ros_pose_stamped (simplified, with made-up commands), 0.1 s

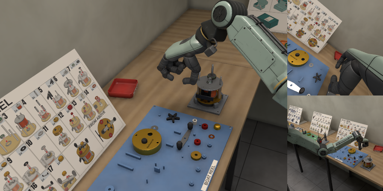R 800 67 135, 3 2 -100, 83 55 3, 15, tips 22 33 129, 23 81 130, 8 52 89, -13 49 80. Base. Camera 185 474 635, 73 -33 -60, -47 -88 -8
pose: {position: {x: 0.8002, y: 0.0674, z: 0.1350}, orientation: {x: 0.472, y: 0.881, z: 0.013, w: 0.007}}
gripper: {position: 0.0148}
thumb: {thumb_x: 0.0225, thumb_y: 0.0327, thumb_z: 0.1289}
index: {index_x: 0.0230, index_y: 0.0808, index_z: 0.1301}
middle: {middle_x: 0.0079, middle_y: 0.0524, middle_z: 0.0894}
ring: {ring_x: -0.0134, ring_y: 0.0486, ring_z: 0.0798}
base: {forward: 0.0000, left: 0.0000, turn_left: 0.000}

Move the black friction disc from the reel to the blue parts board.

pose: {position: {x: 0.8074, y: 0.0174, z: 0.1449}, orientation: {x: 0.472, y: 0.881, z: 0.017, w: 0.007}}
gripper: {position: 0.0152}
thumb: {thumb_x: 0.0224, thumb_y: 0.0328, thumb_z: 0.1289}
index: {index_x: 0.0229, index_y: 0.0808, index_z: 0.1301}
middle: {middle_x: 0.0079, middle_y: 0.0525, middle_z: 0.0896}
ring: {ring_x: -0.0134, ring_y: 0.0487, ring_z: 0.0799}
